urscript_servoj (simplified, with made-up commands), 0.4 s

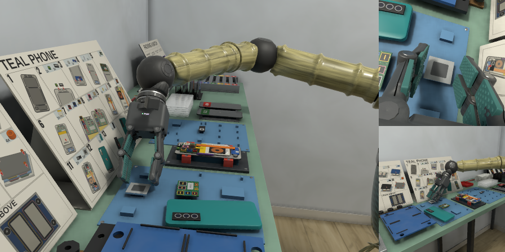R joints 100 2 86 83 -53 -52 -39, 638 414 39, -25 63 -73, 94 35 -2, 48. Torso joints 443. Camera 309 859 338, 42 -84 -34, -89 -46 4
servoj([1.7421, 0.0263, 1.4998, 1.4445, -0.9286, -0.9109, -0.6834])
rq_move(146)
set_torso([0.443])

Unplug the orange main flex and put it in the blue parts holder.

servoj([1.7493, 0.0280, 1.5024, 1.4459, -0.9234, -0.9142, -0.6812])
rq_move(147)
